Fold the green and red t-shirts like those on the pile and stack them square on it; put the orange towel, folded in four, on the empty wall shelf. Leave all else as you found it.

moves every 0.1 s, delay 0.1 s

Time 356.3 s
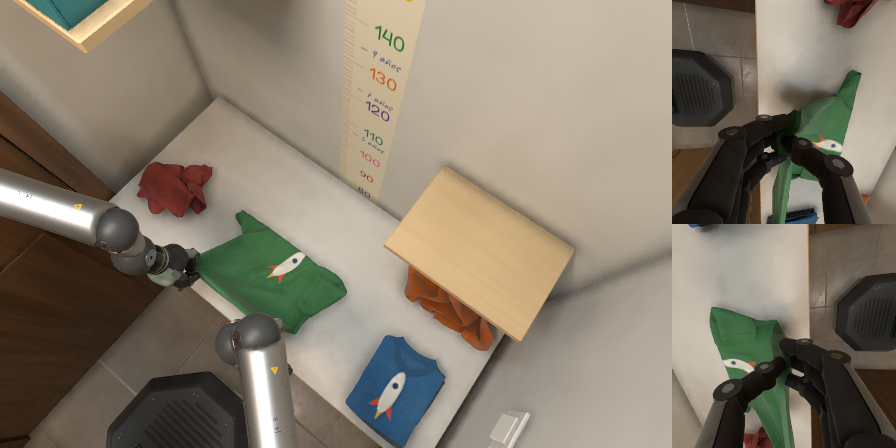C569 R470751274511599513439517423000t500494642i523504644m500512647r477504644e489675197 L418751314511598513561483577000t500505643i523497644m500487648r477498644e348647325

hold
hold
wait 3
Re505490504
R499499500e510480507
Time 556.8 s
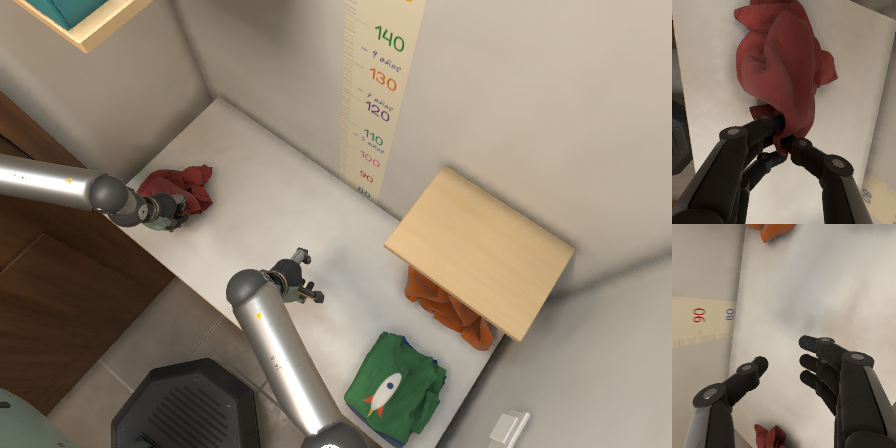C569 R488746310531587539476547415035t500473645i523526647m500526646r477526647e505665223 L402763357509593536560466573001t500505642i523497644m500487647r477498644e330663337

R496494498502501504500t500498500i500502500m500502500r500502500 L503484494501501499500e502489498
R494491497504501506500 L505476491502501498500
R492489497505501508500i500502500m500502500r500502500 L505470490501500497500
R492489496505501508500t500498500i500502500m500502500r500502500 L505467490501501497500
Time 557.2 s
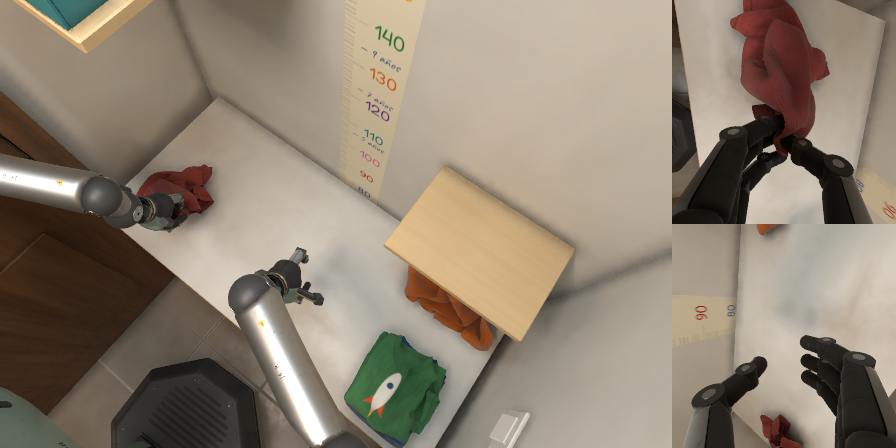C569 R486744310525587543472549417038t500471645i523527647m500527646r477527647e507666220 L404755354511592538560463571001t500505642i523497645m500487647r477498644e330659336

R493489497505501508500 L506468490502501497500
R492489497505502509500t500497500i500502500m500502500r500503500 L506467490502500497500
R492489497505502509500t500498500r500502500 L506467490502500497500e499478495
R493490497505501509500t500497500i500503500m500503500r500503500 L506467491502501497500e499477494
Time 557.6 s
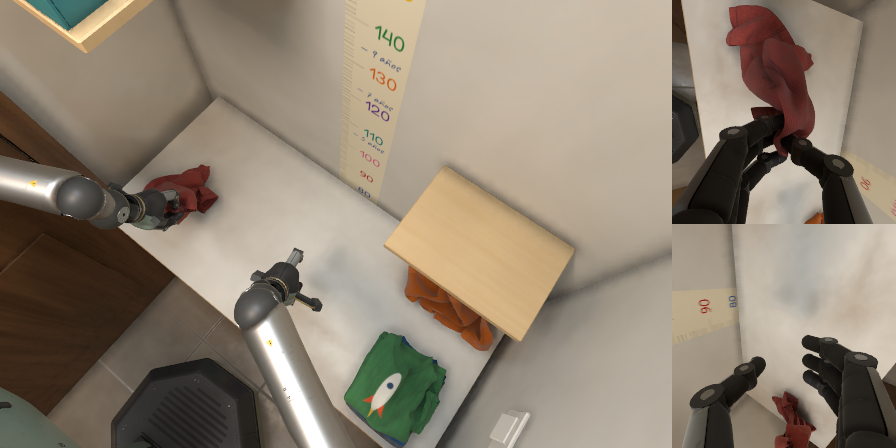C569 R483739309515586549463551422042t500469645i523529647m500529646r477530647e509666213 L407741350516590540558459570001t500505642i523497645m500487647r477498644e328653335

R493490497505501509500t500498500i500502500m500502500r500501500 L505467491501501497500e498477493
R493490497505501509500t500497500i500503500m500503500r500503500 L505467492501500497500e497478492
R493489498505501508500t500498500r500501500 L505468493502500497500e498478491
R493489498504501507500t500498500i500502500m500502500r500502500 L505468494503501496500e497480491
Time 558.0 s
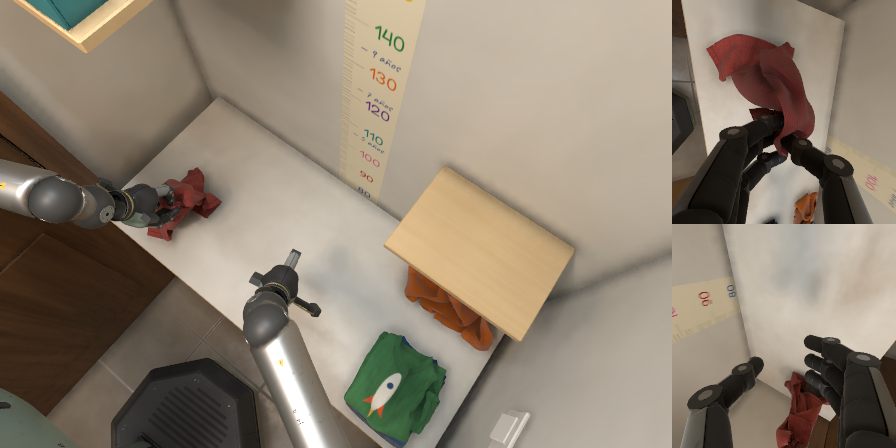C569 R480735308505583555455551427047t500467645i523532647m500532646r477532647e512668206 L410727347521588542556454569001t500505642i523497645m500487647r477498644e327642331

R493489498504500507500t500498500 L505467494504501495500e495482492
R493490498504500507500t500498500i500502500m500502500r500502500 L505467494504501495500e496478489
R493491497503500507500 L505467494504500495500e496476487
R494490498503500508500t500498500r500502500 L505466494504500495500r500502500e496481488
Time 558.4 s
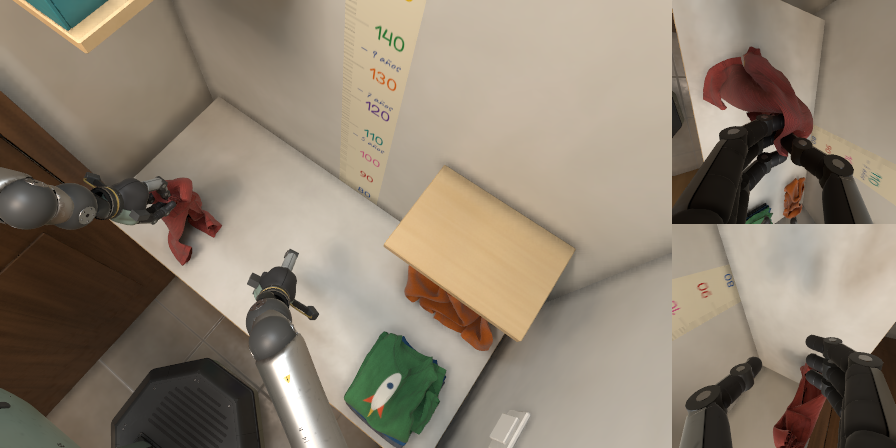C569 R477731308496580560449550430050t500465645i523533647m500533646r477533647e513669200 L412712345528584546554446565001t500505642i523497645m500487647r477498644e324633327

R494489498503500508500i500502500m500502500 L504468494504501496500e495487491
R494490498503500507500 L504467495505501495500
R494490499504500506500t500498500r500502500 L505467495505500495500t500491496
R494490498503501507500 L504466495504500495500i500503499e495481485
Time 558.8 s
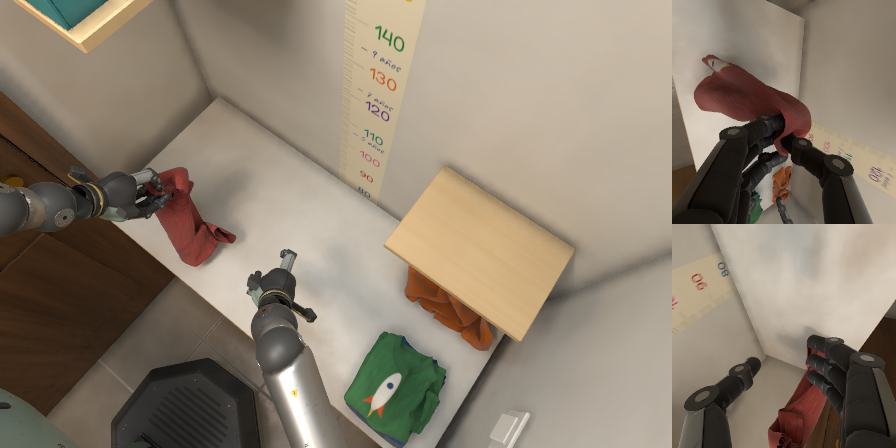C569 R474727307488576563444547432053t500464645i523535647m500535646r477535647e514670195 L415698343534578552550438561001t500505642i523497645m500487647r477499644e321625322

R494490498503501507500i500501500m500501500 L504466494504501495500e493479483
R494490498503500507500 L504466494505501495500e493484487
R494490498504500507500t500498500i500502500m500502500r500501500 L503467495505501495500t500490495e495490490
R495491499504500507500 L503467496504501495500m500513496e494491491
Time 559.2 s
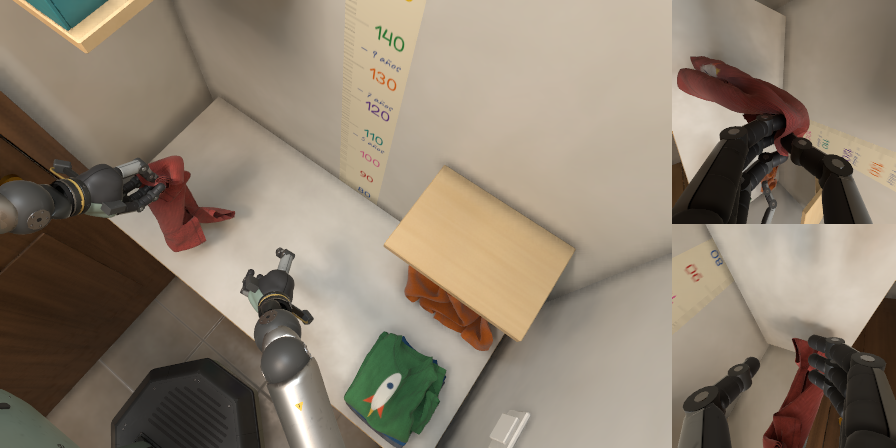C569 R472722307480572567438544435055t500463645i523536647m500536646r477536647e514671191 L417683340540572556546431556001t500505643i523497645m500486647r477499644e319617316

R495491499503500507500r500502500 L503466496504500495500
R494491499503500507500i500501500 L503466496504500495500
R495491498503500507500t500499500i500501500m500501500 L503468496504501495500r500501499
R496492499503500506500 L502473497504501496500
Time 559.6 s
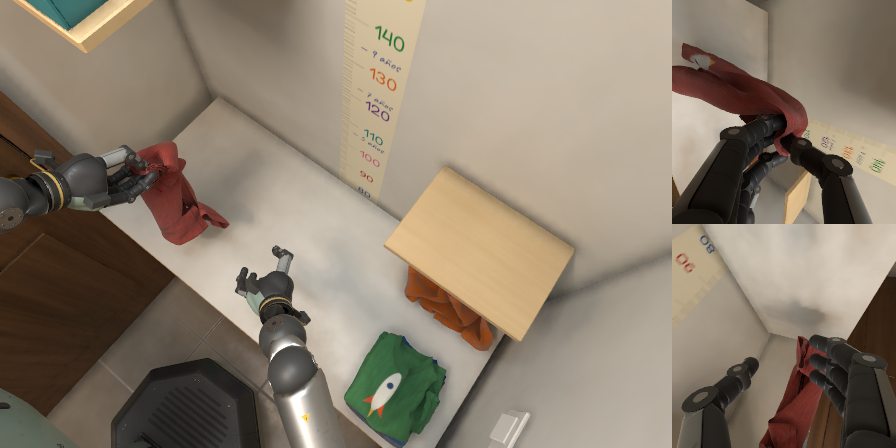C569 R470719307473566570433540437058t500461645i523537647m500537646r477537647e514672186 L419668339546566560541424551001t500505643i523497645m500487648r477499644e316613312

R497494499502500504500 L500480498503500497500
R498497499501500502500 L500489498
hold
hold
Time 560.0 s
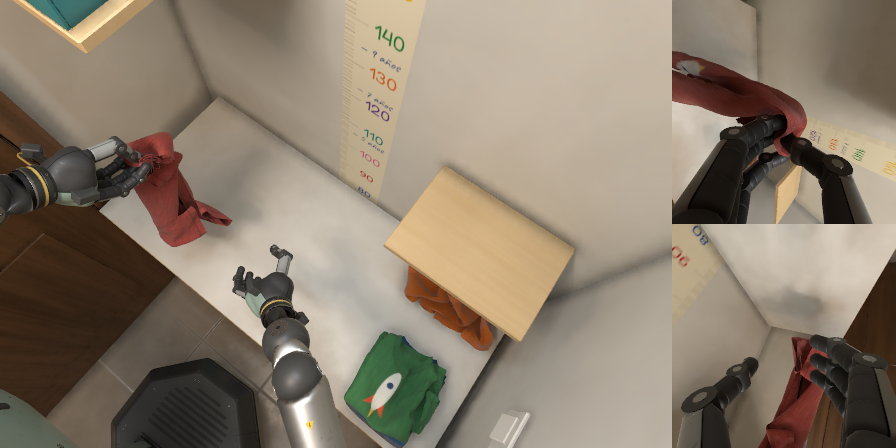C569 R469717307470562572431538438058t500461645i523537647m500537646r477538647e514673184 L420661338549562562538421549001t500505643i523497645m500487648r477500643e314612310

hold
hold
hold
L498499499
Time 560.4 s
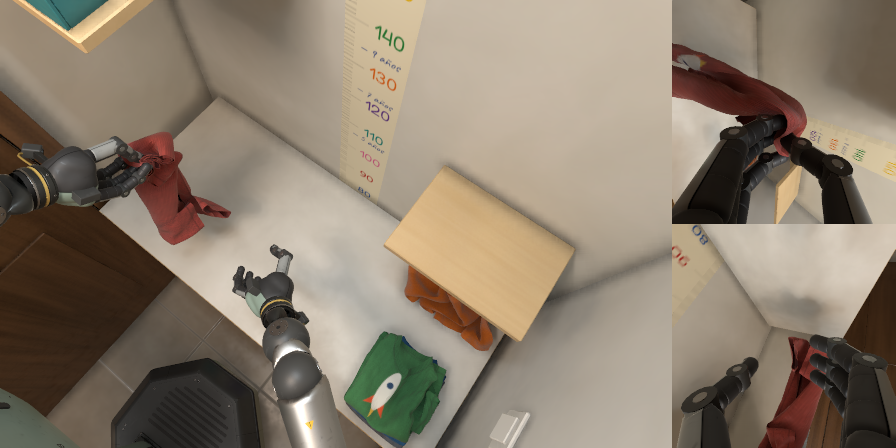C569 R469717307470562572431538438058t500461645i523537647m500537646r477538647e514673184 L420662338548562562538421549001t500505643i523497645m500487648r477500643e314612310

L497499500
hold
L498500499
hold
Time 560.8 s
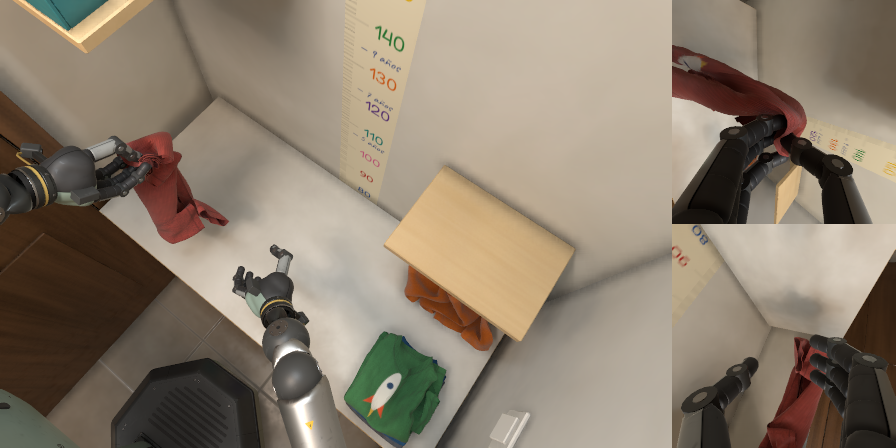C569 R469717307470562572431538438058t500461645i523537647m500537646r477538647e514673184 L420662339548562562538421549001t500505643i523497645m500487648r477500643e314612310

L499499499
hold
hold
hold
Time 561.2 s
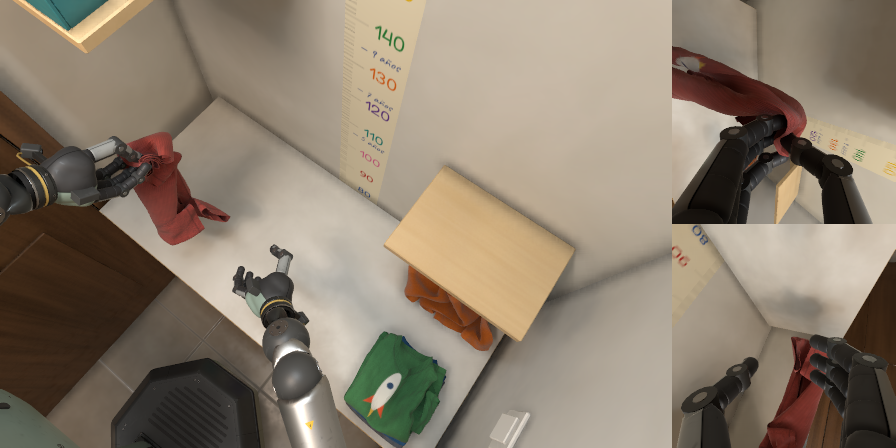C569 R469717307470562572431538438058t500461645i523537647m500537646r477538647e514673184 L420662338548562562538421549001t500505643i523497645m500487648r477500643e314612310

hold
hold
hold
hold
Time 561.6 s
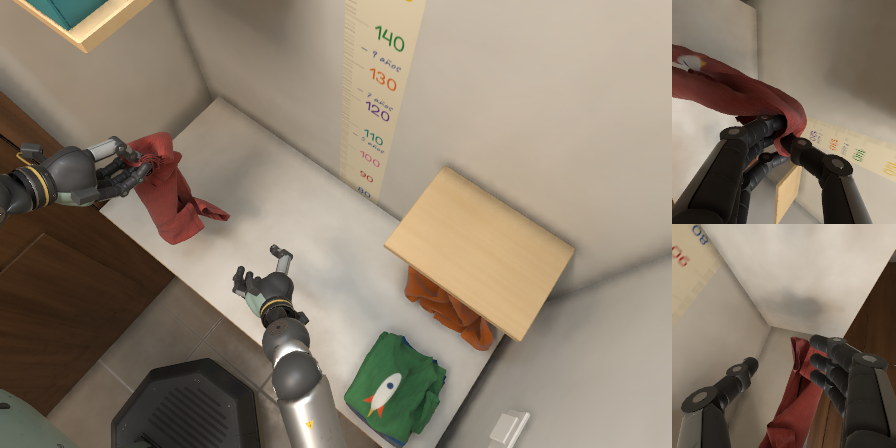C569 R469717307470562572431538438058t500461645i523537647m500537646r477538647e514673184 L420662338548562562538421549001t500505643i523497645m500487648r477500643e314612310

hold
hold
hold
hold
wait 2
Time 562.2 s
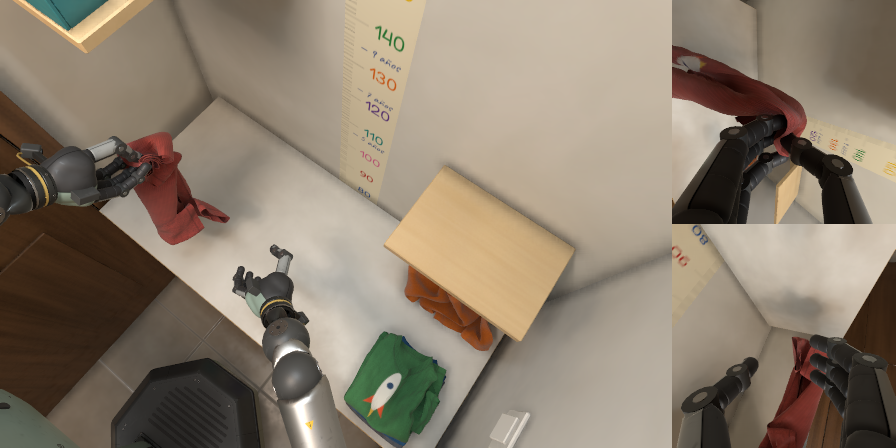C569 R469717307470562572431538438058t500461645i523537647m500537646r477538647e514673184 L420662338548562562538421549001t500505643i523497645m500487648r477500643e314612310

hold
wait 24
R498494500502498498500
R497487501504496496500
R495479503506494493500
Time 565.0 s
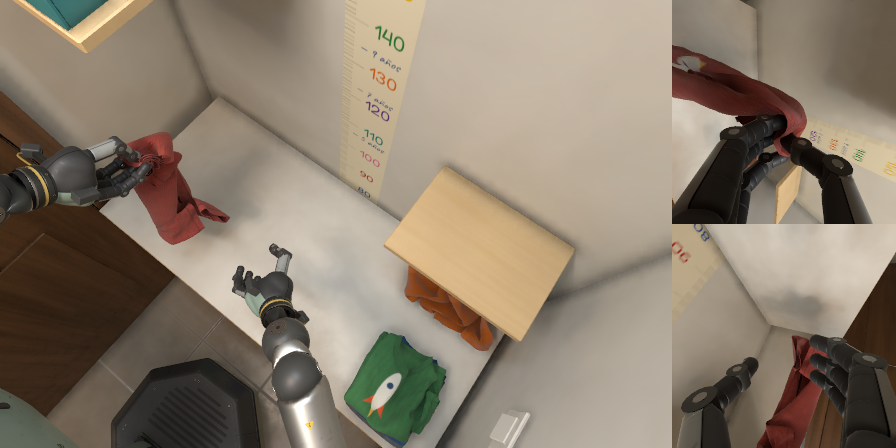C569 R469715307469562573433541438058t500461645i523537647m500537646r477538647e514673184 L420662339548562562538421549001t500505643i523497645m500487648r477500643e314612310

R494474505508493491500t500501500
R492472506509492490500i500499500m500499500r500499500
R491472506509491490500
R490473507509491490500t500503500i500498500m500498500r500498500
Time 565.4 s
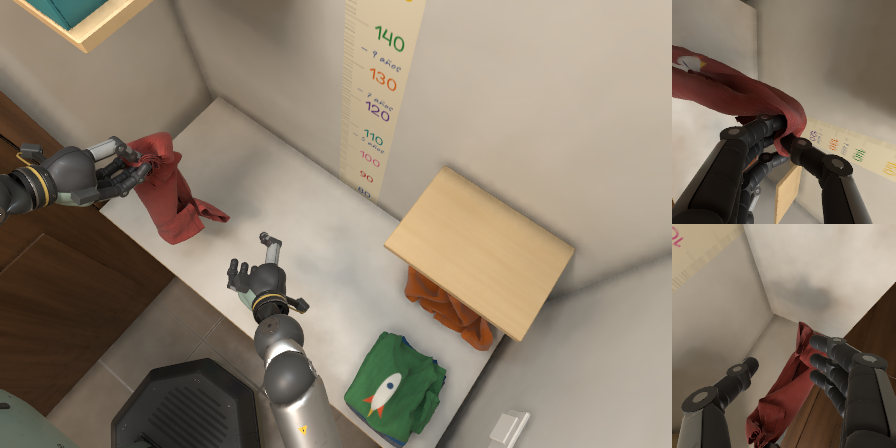C569 R466704310469557576447556436058t500461645i523537647m500537646r477537647e514671184 L420662338548562562538421549001t500505643i523497645m500487648r477500643e314612310

R490474508509492490500t500501500i500499500m500499500r500499500e499490508
R489474508509492490500
R488475508509491490500
R487475509509491491500i500499500m500499500r500499500
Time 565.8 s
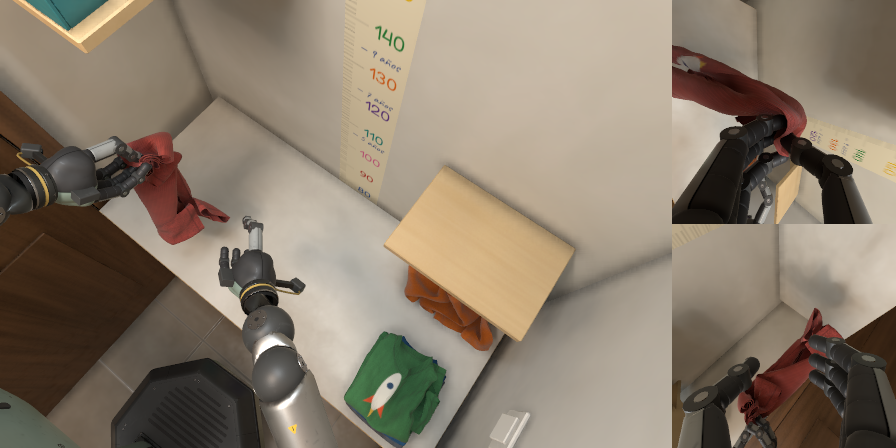C569 R462693313467551579465571439056t500463645i523536647m500536646r477536647e514667187 L420662339548562562538421549001t500505643i523497645m500487648r477500643e314612310

R487475510509492491500
R486476510508493490500
R485476510508494490500
R483477511509495491500
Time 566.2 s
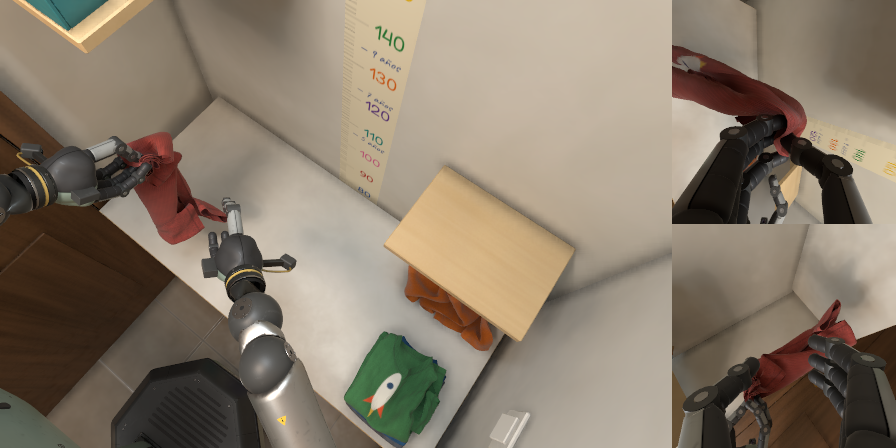C569 R456682318465546581484582446055t500463645i523536647m500536646r477536647e513664192 L420662339548562562538421549001t500505643i523497645m500487648r477500643e314612310

R482477513509495492500
R481478514508495492500
R479479515508495491500e495488520
R477478516509495491500
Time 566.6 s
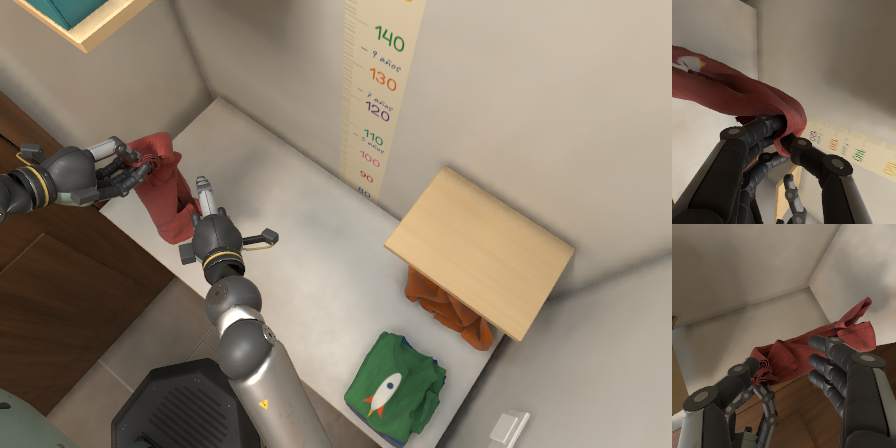C569 R449673325464540584499590456055t500463645i523536647m500536646r477536647e512660200 L420662338548562562538421549001t500505643i523497645m500487648r477500643e314612310

R477479516509495491500
R481484513507496493500
R486489509505497495500
R493493504
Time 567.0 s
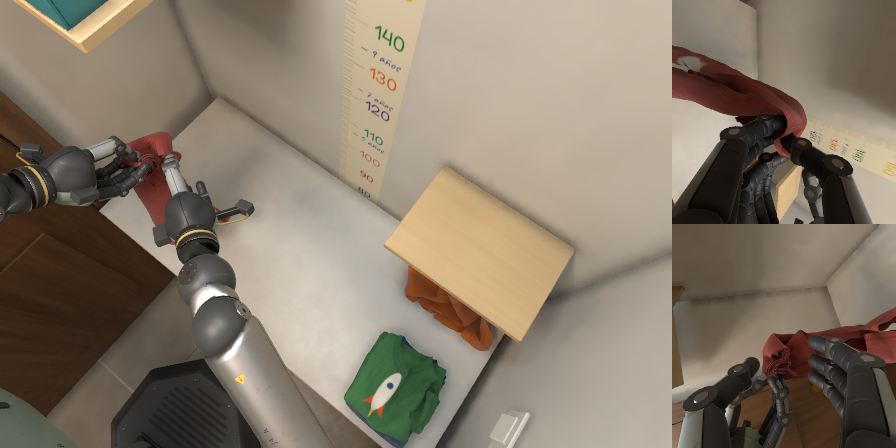C569 R440665331462535586513594467055t500463645i523536647m500536646r477536647e509656208 L420662339548562562538421549001t500505643i523497645m500487648r477500643e314612310

hold
R499499498
hold
hold
hold
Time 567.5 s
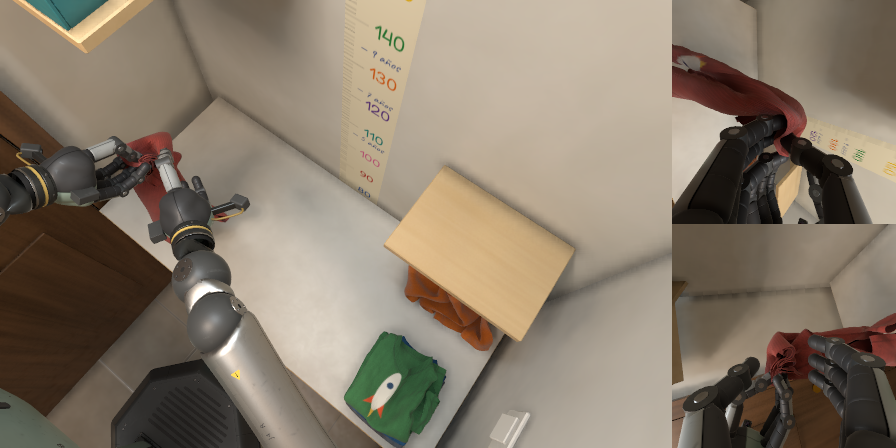C569 R439664332462535586514594468055t500463645i523536647m500536646r477536647e508655210 L420662339548562562538421549001t500505643i523497645m500487648r477500643e314612310

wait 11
R498500502
R496502506t500502500i500498500m500499500r500498500
R494504510t500503500r500499500
R493504512t500506500i500497500m500497500r500497500
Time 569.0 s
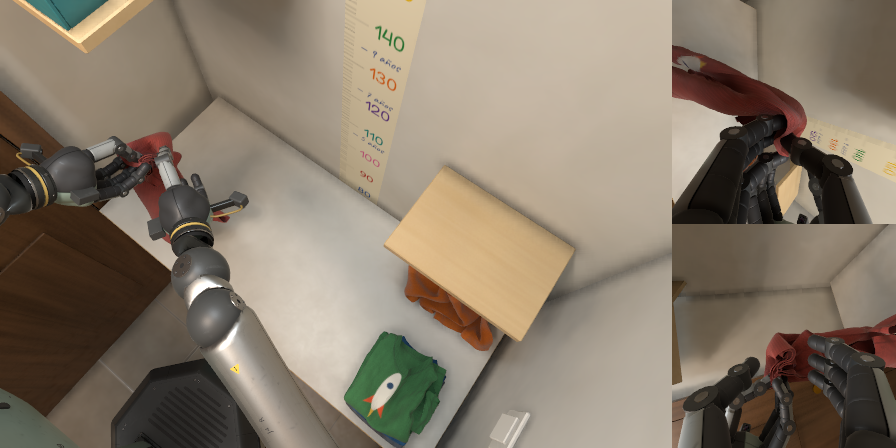C569 R438665334462535586514594468054t500463645i523535647m500535646r477535647e508655212 L420662338548562562538421549001t500505643i523497645m500487648r477500643e314612310

R493505513t500502500
R492505513t500503500i500498500
R492504513t500501500
R492504513t500502500r500499500
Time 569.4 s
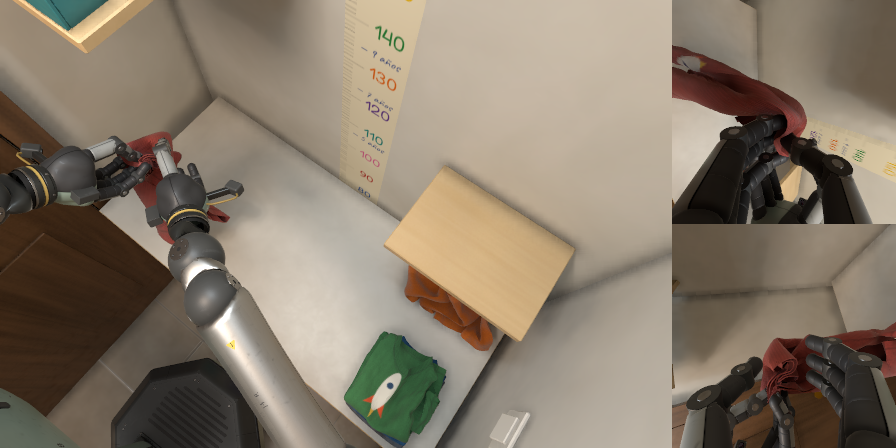C569 R435667341462535586514594468049t500466645i523533647m500533646r477533647e506656218 L420662339548562562538421549001t500505643i523497645m500487648r477500643e314612310

R494503510t500506499i500496500m500497500r500496500
R496502507t500501500i500499500m500500501r500499500
R498501503t500499500i500499500m500498500r500499500
Rm500499500
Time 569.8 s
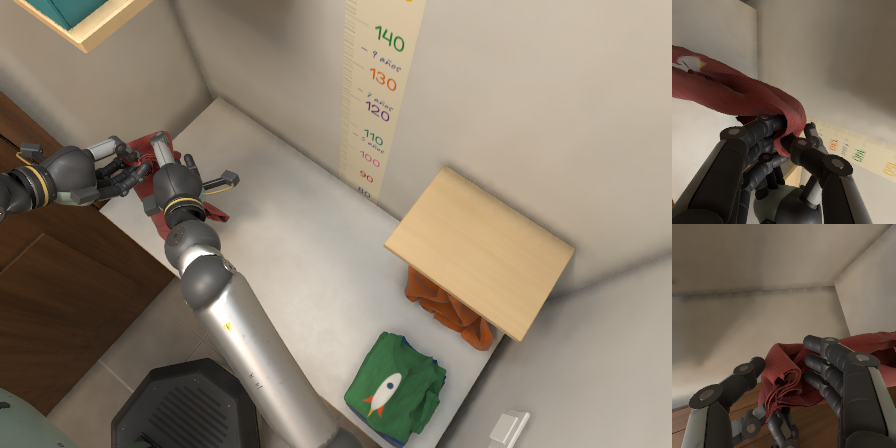C569 R433669345462535586514594468045t500469644i523531647m500532647r477531647e504656223 L420662339548562562538421549001t500505643i523497645m500487648r477500643e314612310

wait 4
Rt500502500i500497500m500497500r500497500
Rt500503500i500498500m500498500r500498500
Rt500508499i500495499m500496499r500496499
Rt500513497i500493498m500493498r500493498
Rt500513497i500493499m500493499r500493499
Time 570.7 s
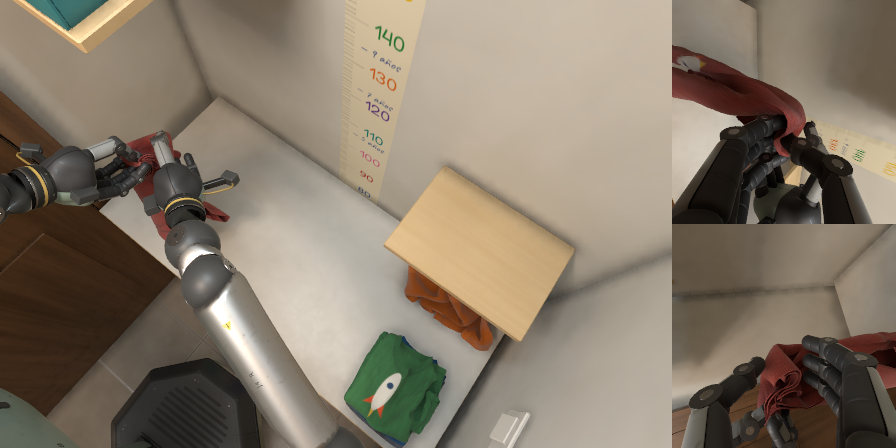C569 R433669345462535586514594468041t500470644i523528647m500529647r477529647e504657223 L420662339548562562538421549001t500505643i523497645m500487648r477500643e314612310

Rt500510497i500494499m500493499r500493499
Rt500508499i500494500m500494500r500494500
Rt500506499i500495499m500495499r500495499
Rt500505500i500495500m500495500r500495500
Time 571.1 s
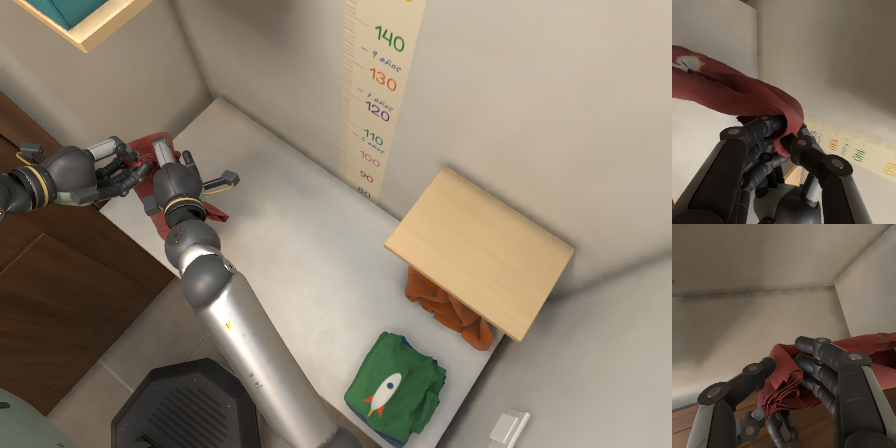C569 R433669345462535586514594468020t500483642i523521645m500521645r477521645e504657223 L420662339548562562538421549001t500505643i523497645m500487648r477500643e314612310

Rt500505499i500495499m500495499r500495499
Ri500496500m500496500r500496500
Rt500504500i500496500m500496500r500496500
Rt500504500i500496500r500496500
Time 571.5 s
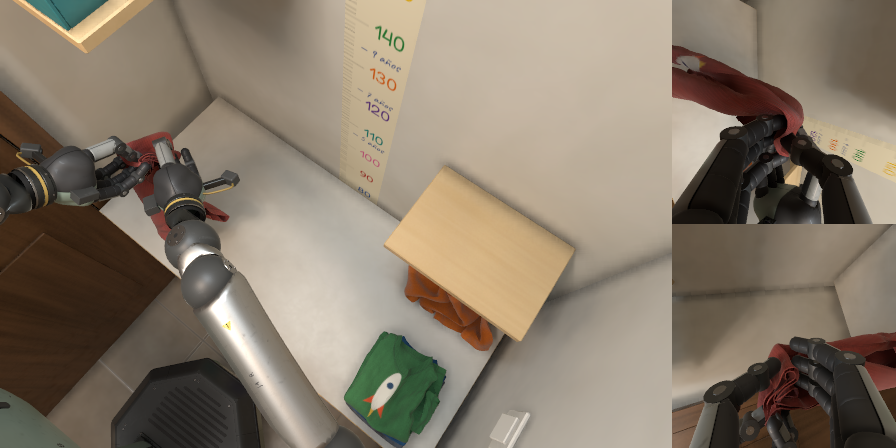C569 R433669345462535586514594468009t500488641i523515645m500515645r477515645e504657223 L420662339548562562538421549001t500505643i523497645m500487648r477500643e314612310

Rm500497500
Rt500504499i500496499m500496499r500496499
Rt500504499m500496499
Ri500497500r500497500
Rm500496499r500497500
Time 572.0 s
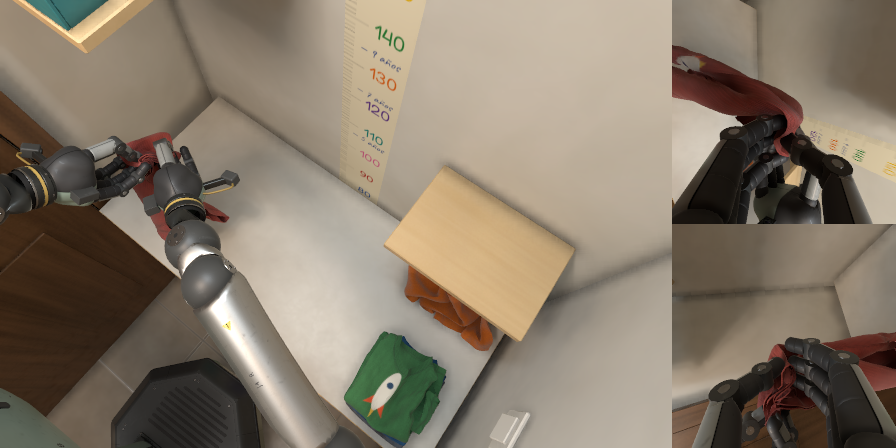C569 R433669345462535586514594468001t500493641i523510644m500512645r477510644e504657223 L420662339548562562538421549001t500505643i523497645m500487648r477500643e314612310

Rt500503499i500498500
Rt500504499i500498500
Rr500498500
Rm500495500
Rt500504499i500498500m500494499r500498500
Rt500505499
Rt500505498m500494498r500497499
Rt500506498i500498500m500493498
Rr500497499
